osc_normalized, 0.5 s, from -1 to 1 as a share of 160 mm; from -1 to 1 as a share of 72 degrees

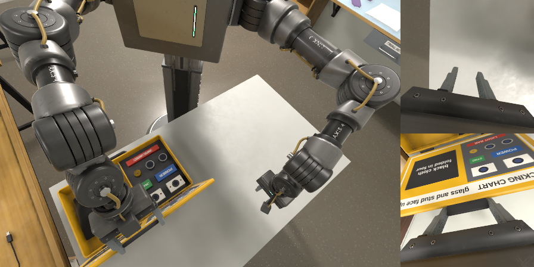R 718 61 354, 33 31 -89, -70 72 0, 90. L 530 422 150, 0 0 -100, -71 -71 0, 43. Camera 720 153 875, -48 0 -88, -15 98 9

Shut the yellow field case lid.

[-0.504, -0.500, 0.006, -0.089, 0.096, -0.002, -0.56, -0.001, 0.001, 0.000, 0.000, 0.000, 0.000, 0.22]
